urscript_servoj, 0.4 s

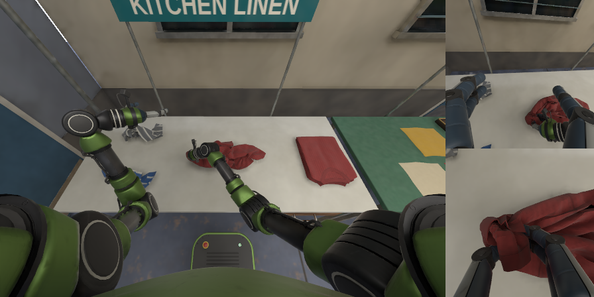R joints -33 22 73 37 -60 84, 604 169 856, 50 17 -85, 32 -95 0, 0, tips 0 -6 145, 12 6 147, -12 8 148. L joints 29 22 130 73 -105 80, 588 298 1234, 87 -15 -47, -17 -99 0, 111, tips 0 65 145, 12 -63 146, -12 -63 147. Torso joints 648. Base. Head 0 55. Camera 106 2 1643, 57 0 -82, 0 -100 0
servoj([-0.5809, 0.3775, 1.2787, 0.6432, -1.0503, 1.4690]) # right
rq_move(255) # right
set_thumb([0.000, -0.006, 0.145]) # right
set_index([0.012, 0.006, 0.147]) # right
set_middle([-0.012, 0.008, 0.148]) # right
servoj([0.5044, 0.3850, 2.2701, 1.2771, -1.8359, 1.4020]) # left
rq_move(31) # left
set_thumb([0.000, 0.065, 0.145]) # left
set_index([0.012, -0.063, 0.146]) # left
set_middle([-0.012, -0.063, 0.147]) # left
set_torso([0.648])
set_base([0.000, 0.000, 0.0000])
set_head([-0.0001, 0.9596])

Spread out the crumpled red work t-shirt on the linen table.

servoj([-0.6193, 0.4377, 1.1241, 0.6687, -0.9877, 1.4397]) # right
set_thumb([0.000, 0.026, 0.123]) # right
set_index([0.012, -0.021, 0.131]) # right
set_middle([-0.012, -0.020, 0.131]) # right
servoj([0.5040, 0.3847, 2.2712, 1.2775, -1.8360, 1.4026]) # left
rq_move(30) # left
set_index([0.012, -0.064, 0.147]) # left
set_middle([-0.012, -0.063, 0.146]) # left
set_head([-0.0007, 0.9569])
